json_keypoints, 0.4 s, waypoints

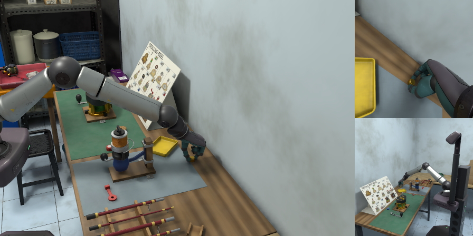R 770 55 15, 0 0 -100, 93 36 0, 6, tips 15 31 124, 15 61 125, 7 44 68, -9 40 59, -21 39 54. Base. Camera 639 -1053 794, 5 88 -48, 100 -5 3
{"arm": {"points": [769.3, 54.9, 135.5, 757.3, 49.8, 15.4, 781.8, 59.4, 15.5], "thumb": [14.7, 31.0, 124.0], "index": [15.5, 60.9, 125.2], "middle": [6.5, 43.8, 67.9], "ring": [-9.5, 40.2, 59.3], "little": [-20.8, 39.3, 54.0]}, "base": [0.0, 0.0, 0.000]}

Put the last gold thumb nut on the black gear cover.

{"arm": {"points": [740.1, 86.5, 172.8, 730.9, 82.7, 52.8, 749.6, 89.7, 52.8], "thumb": [15.9, 41.8, 121.2], "index": [16.6, 50.6, 122.4], "middle": [6.6, 43.8, 63.5], "ring": [-10.4, 41.3, 56.1], "little": [-20.9, 40.3, 52.0]}}
